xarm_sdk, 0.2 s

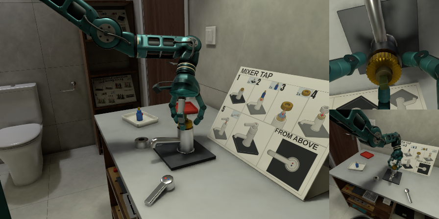R 435 -327 939, -1 0 -100, 88 47 0, 56, tips 0 -36 153, 31 18 152, -31 18 153. Camera -126 -830 1229, 65 70 -31, 72 -69 -4
arm.set_servo_cartesian([435.1, -326.7, 938.5, -179.7, -0.3, 118.1])
arm.set_gripper_position(321)
arm.move_thumb(0.0, -36.5, 152.6)
arm.move_index(31.2, 18.0, 152.5)
arm.move_middle(-31.2, 18.0, 152.5)

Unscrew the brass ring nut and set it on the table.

arm.set_servo_cartesian([435.1, -326.9, 931.0, -179.8, -0.2, 118.1])
arm.set_gripper_position(327)
arm.move_thumb(0.0, -36.7, 152.7)
arm.move_index(31.4, 18.1, 152.8)
arm.move_middle(-31.4, 18.1, 152.6)
